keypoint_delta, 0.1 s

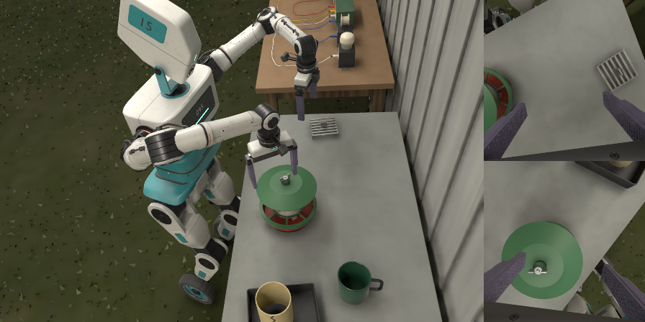R -32 993 880, 1 100 0, -95 1 -31, 128. L 114 990 1223, 0 100 0, 43 0 90, 128. Base. Camera 2049, -10 71 69, 99 14 0

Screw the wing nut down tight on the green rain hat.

R479490460498501499498499499 L500500500502499504498500496 B500500500
